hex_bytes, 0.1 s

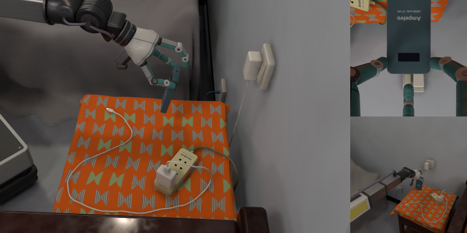R 44 605 715, 81 58 -7, 36 -40 84, 60, tips 0 -44 147, 38 22 147, -23 13 144. Camera 1382, 5 74 67, 100 -6 0

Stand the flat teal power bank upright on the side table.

85A7D1839800800800AE8800800800800800800800800800
